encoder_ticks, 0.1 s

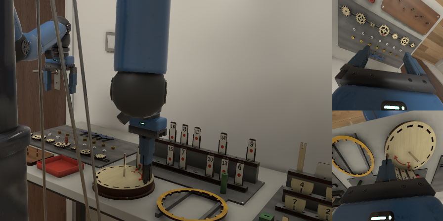R joints -17 -16 109 0 -92 31, 322 -143 104, 0 0 -100, 25 97 0, 3. L joints 9 23 84 0 -107 -9, 565 296 224, 0 0 -100, 0 100 0, 94. Torso joints 845. Base. Camera -555 -462 455, 93 29 -22, 31 -95 6
1856,1861,3288,2047,997,2406,3,2156,2312,3000,2048,832,1940,94,845,0,0,2048

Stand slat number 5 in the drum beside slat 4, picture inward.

1855,1863,3284,2047,999,2407,0,2156,2312,3000,2048,831,1940,94,845,0,0,2048
